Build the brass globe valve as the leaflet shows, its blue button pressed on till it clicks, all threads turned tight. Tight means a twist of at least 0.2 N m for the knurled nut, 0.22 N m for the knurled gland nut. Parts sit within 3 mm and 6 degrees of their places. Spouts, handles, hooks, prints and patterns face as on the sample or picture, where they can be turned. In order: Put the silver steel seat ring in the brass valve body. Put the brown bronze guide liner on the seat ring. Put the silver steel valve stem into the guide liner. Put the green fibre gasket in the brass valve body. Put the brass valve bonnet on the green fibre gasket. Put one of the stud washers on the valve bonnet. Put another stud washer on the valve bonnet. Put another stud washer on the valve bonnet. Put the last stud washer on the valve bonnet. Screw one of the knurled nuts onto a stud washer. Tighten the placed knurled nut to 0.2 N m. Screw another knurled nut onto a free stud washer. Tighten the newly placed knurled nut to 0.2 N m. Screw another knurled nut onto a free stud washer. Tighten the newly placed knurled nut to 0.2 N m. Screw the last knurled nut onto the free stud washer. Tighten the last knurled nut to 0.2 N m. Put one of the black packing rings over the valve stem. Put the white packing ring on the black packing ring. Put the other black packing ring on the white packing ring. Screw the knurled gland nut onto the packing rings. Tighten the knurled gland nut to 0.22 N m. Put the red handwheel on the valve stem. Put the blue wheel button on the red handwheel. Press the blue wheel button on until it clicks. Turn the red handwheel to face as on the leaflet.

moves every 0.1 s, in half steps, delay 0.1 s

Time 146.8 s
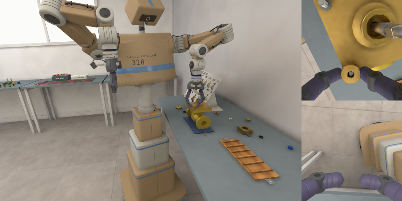C520 R459545420500600500486500599018t500482631i500517631e407460429 L562584465499600500598501479019t500517646i500481646e604487487

hold
L500500502500516498500t500477489i500535481e494492495
L498500502498538498500t500483493i500527488
L498500504498570498500t500487495i500521491
L498500502500596500500t500490497i500517494
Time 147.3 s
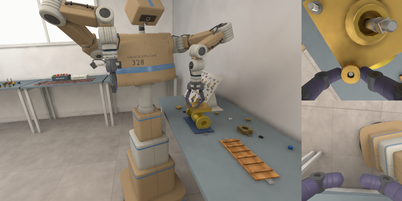C520 R459545420500600500486500599018t500482631i500517631e407460429 L562584465500600500592500461020t500517646i500481646e603486486

L498500502500612500500t500491497i500514495e492490495
L498500502500614500500t500492497i500512496
L498500504500614500500t500493498i500511497
L498500504500616500500i500510497
L498500504498616500500t500493498e492490497
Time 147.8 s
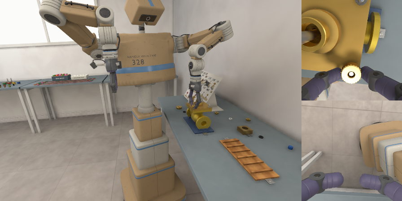C520 R459545420500600500486500599018t500482631i500517631e407460429 L562584465500600500528500404021t500518646i500481646e601484485

L498500504498616500500i500509497
L498500504500614500500t500494498
L498500504500616500500e494488497
L499500506500616502500i500510497
L499500506500614500500t500493498i500512496
